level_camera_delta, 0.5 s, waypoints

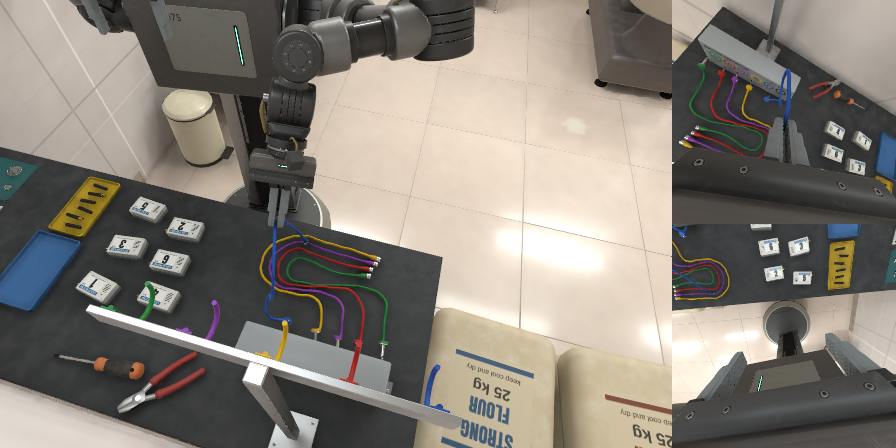R -360 413 696, 0 100 0, -99 0 14, 110. L -99 605 410, -16 81 -57, -99 -16 5, 5. Base. Camera 879, 1 83 55, 100 -2 0

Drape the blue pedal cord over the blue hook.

R501500500 L535421439481473532495 B500500500
